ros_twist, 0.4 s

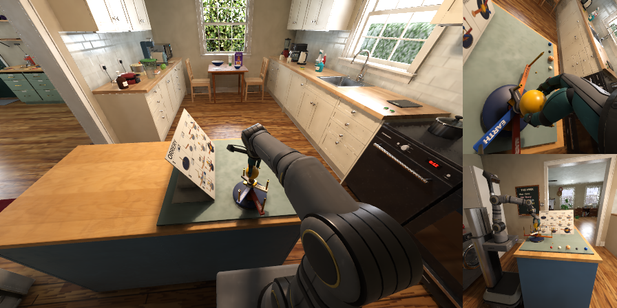R 454 27 1031, -17 10 -98, 83 -52 -20, 45, tips 13 11 104, 20 69 105, 5 68 105. Base. Head -5 39. Camera 25 151 1478, 77 -7 -63, -9 -100 0

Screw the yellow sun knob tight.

twist: {linear: {x: -0.006, y: -0.001, z: -0.001}, angular: {x: 0.00, y: 0.00, z: -2.11}}
gripper: {position: 0.030}
thumb: {thumb_x: 0.000, thumb_y: 0.000, thumb_z: 0.000}
index: {index_x: 0.000, index_y: 0.000, index_z: 0.000}
middle: {middle_x: 0.000, middle_y: 0.000, middle_z: 0.000}
cmd_vel: {linear: {x: 0.000, y: 0.000}, angular: {z: 0.000}}
head: {pan: 0.00, tilt: 0.00}
